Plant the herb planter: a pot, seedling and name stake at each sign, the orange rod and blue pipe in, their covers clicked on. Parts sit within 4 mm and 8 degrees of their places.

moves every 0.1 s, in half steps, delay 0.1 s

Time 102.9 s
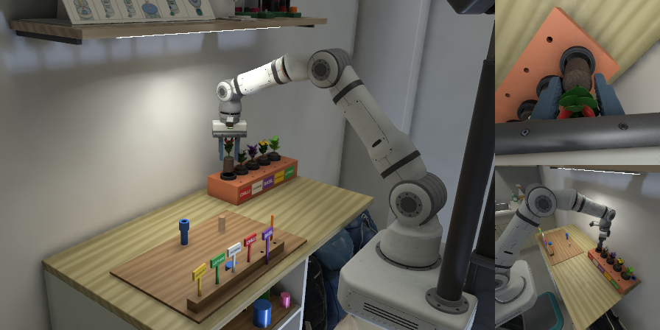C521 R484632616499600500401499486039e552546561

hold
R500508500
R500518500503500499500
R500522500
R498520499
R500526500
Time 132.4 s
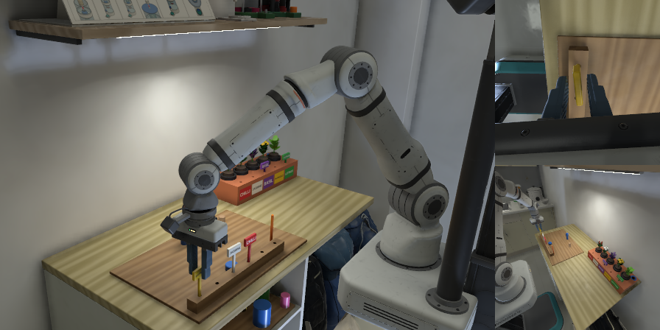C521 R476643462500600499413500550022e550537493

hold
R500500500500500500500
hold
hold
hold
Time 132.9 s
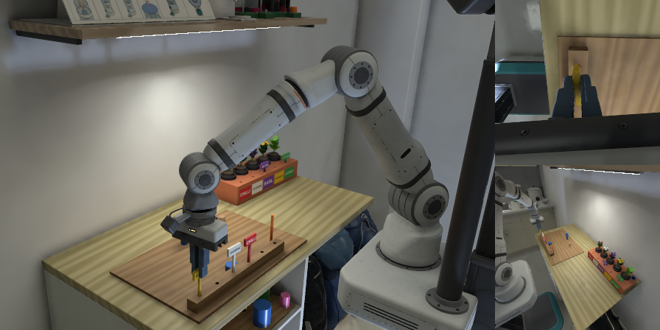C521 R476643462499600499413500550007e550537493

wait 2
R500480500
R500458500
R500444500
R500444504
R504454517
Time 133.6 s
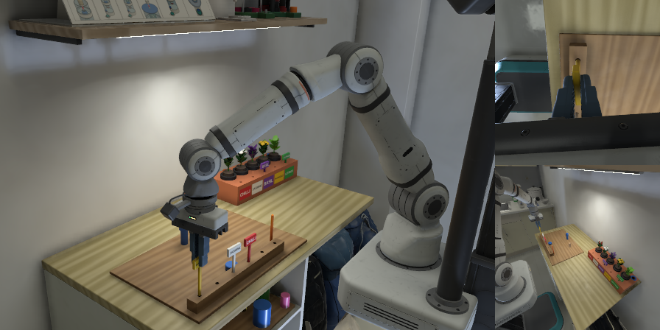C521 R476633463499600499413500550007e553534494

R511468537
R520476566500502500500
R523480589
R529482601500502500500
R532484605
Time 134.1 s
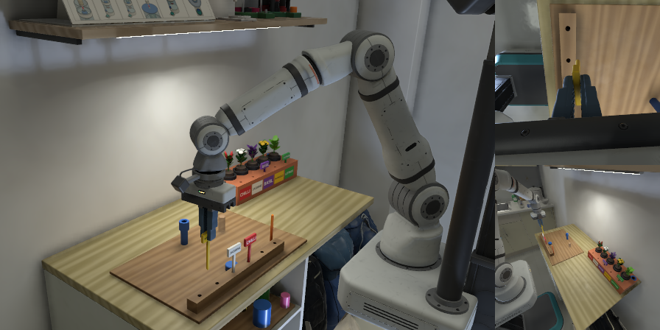C521 R480627478499600499414500551007e559530501

R534486606503502499500
R536488606503504499500
R534490606
R535490604500502500500
R537492604500502500500
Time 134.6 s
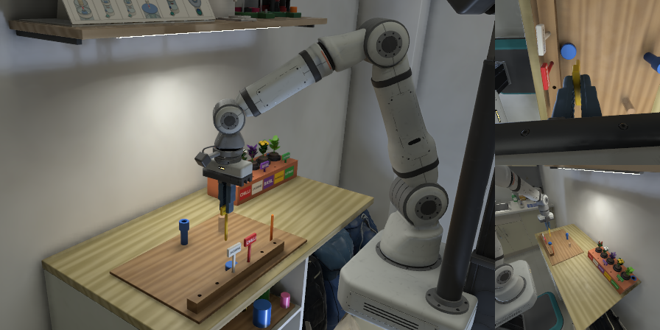C521 R490623508499600499415500553007e572523513

R536492606
R536492606
R536492606503502499500
R537494604501504498500
R534494606500504500500
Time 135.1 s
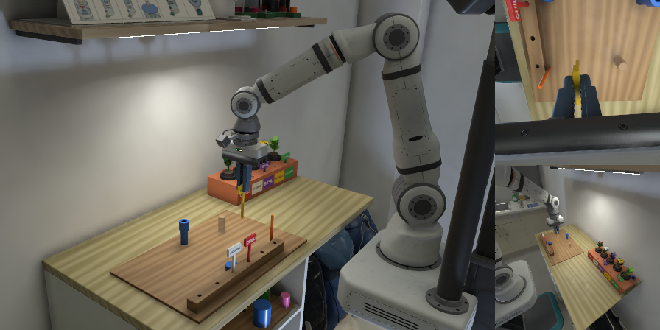C521 R499622535499600499416500555007e580520521

R534494606
R536494606502502501500
R534494606503502499500
R533494607503502499500
R531494607501502498500
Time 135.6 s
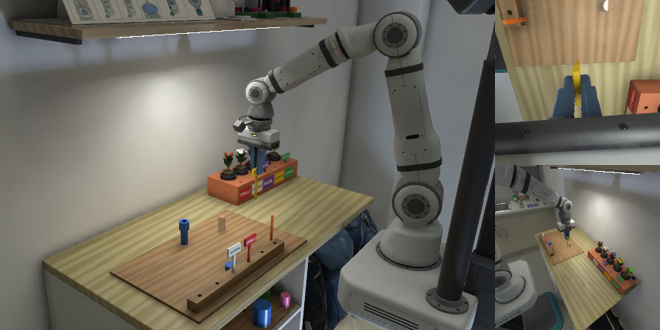C521 R507620560499600499417499556007e583520526

R531494607500504500500
R531494609
R529494608
R527496607503502499500
R526496609
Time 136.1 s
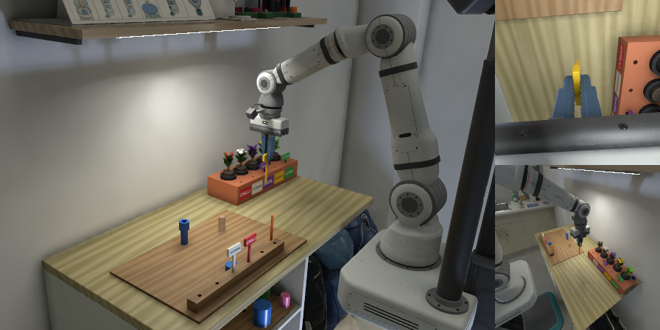C521 R515619588499600499418499558007e582522535

R526498609500502500500
R524498610500502500500
R522498609
R520498609503504499500
R517500610
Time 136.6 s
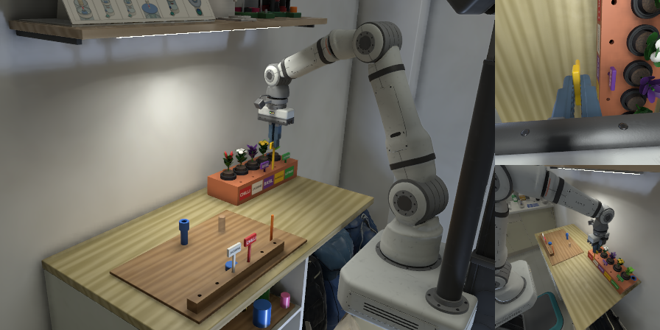C521 R521618617499600499420500559007e578527549

R516502609
R512506601500502500500
R509510587
R506512562502502501500
R504514538
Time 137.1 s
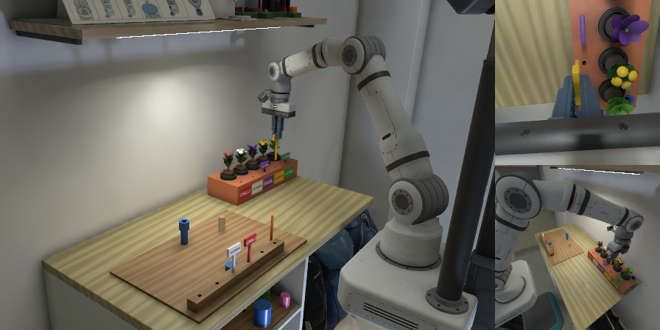C521 R525620644499600499421500561007e573539569

R502508516
hold
hold
hold
hold
R498514499
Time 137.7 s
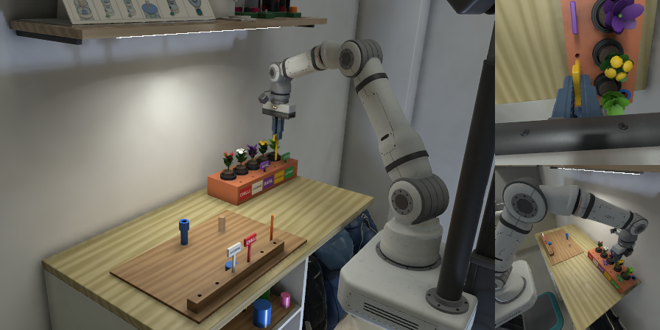C521 R525621646499600500421499561007e573540570

R498528499
R499532502498500499500
R500526500
R500520500
R501520498
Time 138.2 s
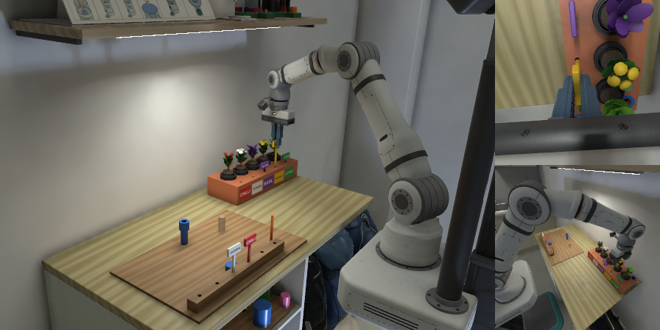C521 R525627646499600499421500562007e572542572

R500528500
R500540500
R500550500
R501554498
R501546498
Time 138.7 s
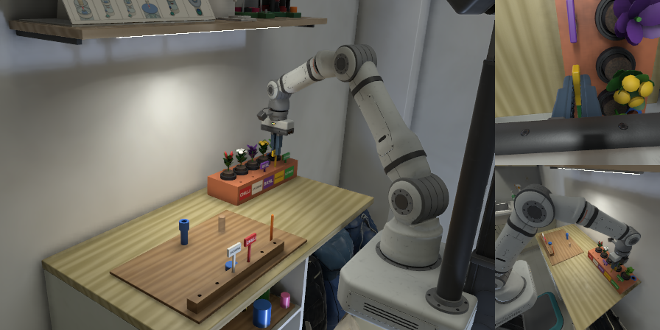C521 R525638646499600499421500562007e570544574

R500534500
R500518500
R502506501
hold
hold
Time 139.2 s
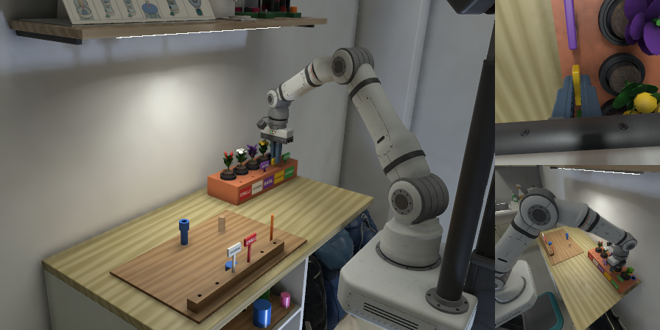C521 R525643646499600499421500562007e570546576

R500500500500500500511
hold
hold
hold
hold
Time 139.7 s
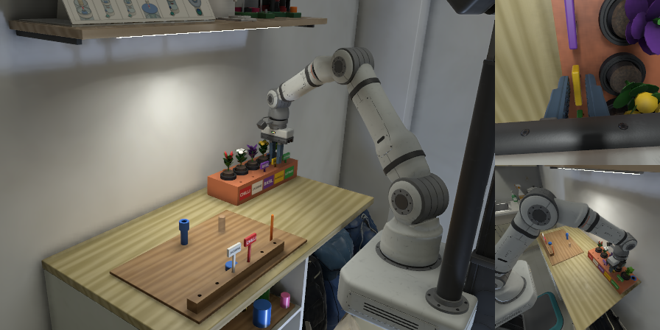C521 R525643646499600499421500562018e570546576

hold
hold
R500480496
R499460491
R495448479
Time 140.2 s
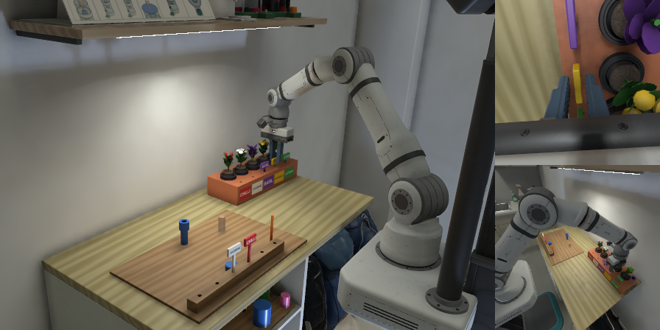C521 R525639645499600499421500562018e570544574

R491448462500502500504
R486452437
R483456416
R481464400
R479472393
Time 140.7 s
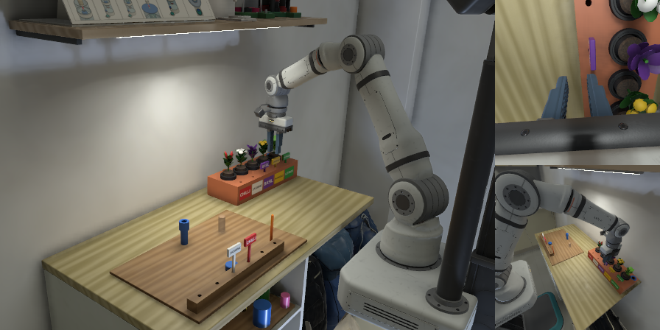C521 R521628628499600500422499562022e573534560

R478482386
R478486386
R478492386
R478496386
R477498384
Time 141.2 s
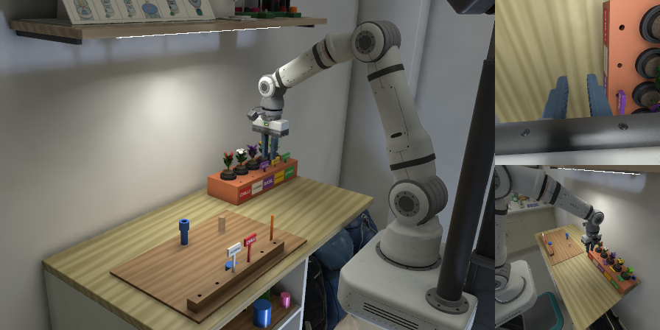C521 R515625598499600500422499562022e577525543

R477500384
R476502385500502500500
R478504386
R478504386
R478506386
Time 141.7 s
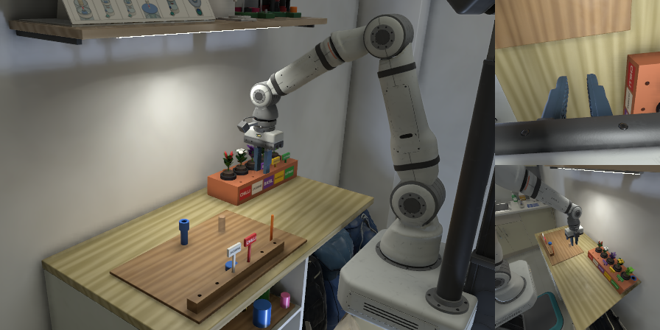C521 R509626568499600500422499563022e580521530

R476506385
R476506385
R476506385
R476508385
R476510385
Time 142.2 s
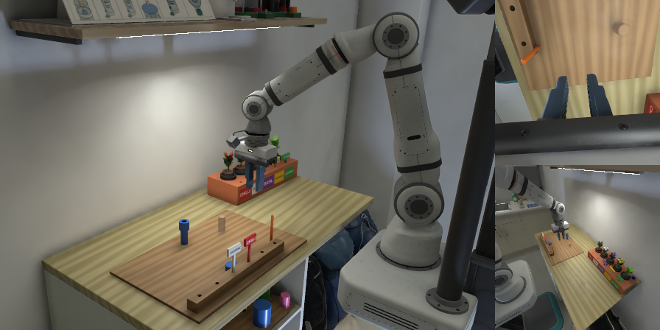C521 R503627538499600500422499563022e580520521

R476510385498502499500
R476510385
R476510385
R476512385
R476514385
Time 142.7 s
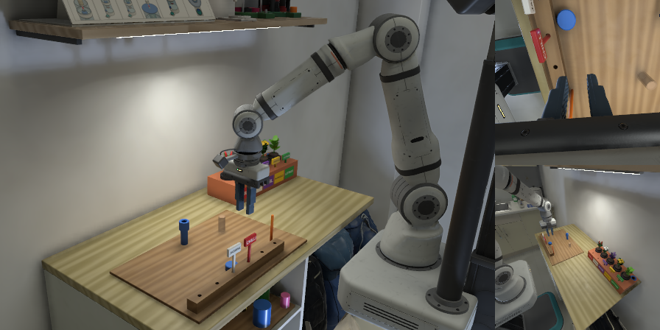C521 R498630508500600500423500564022e575522513

R477516394
R481518407
R484518431
R489518457
R495512481
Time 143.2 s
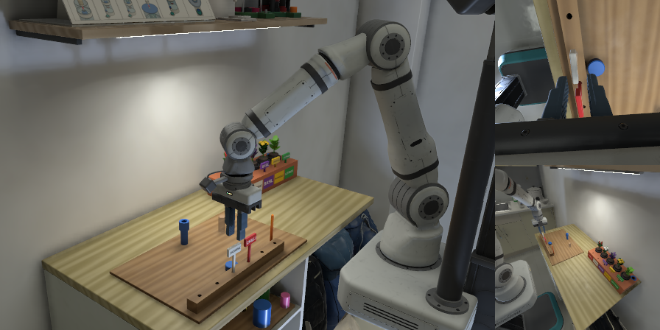C521 R493635487500600500423500564022e568525506

hold
hold
hold
R499516502502502501500
R501532503
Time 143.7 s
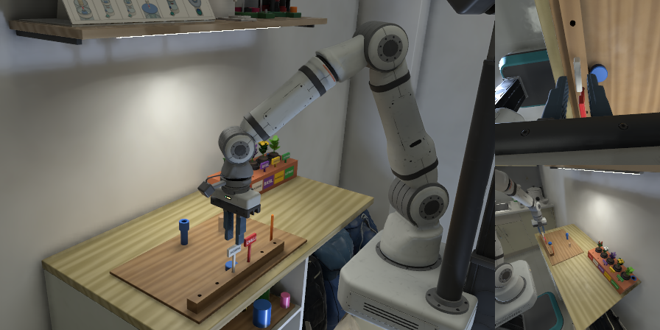C521 R493636487500600500423500564022e567525505

R502538501
R500532500
R500518500
hold
hold
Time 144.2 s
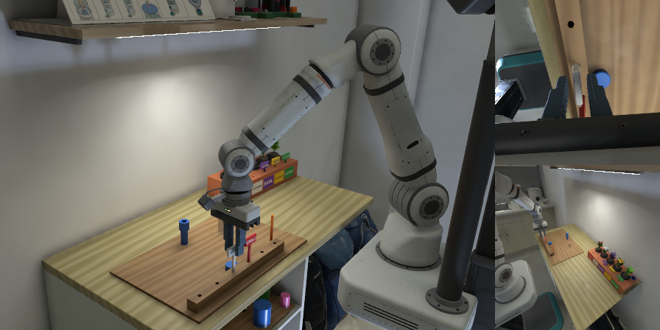C521 R493643487500600500423500564022e564527505

R502500501499500502484
hold
hold
hold
hold
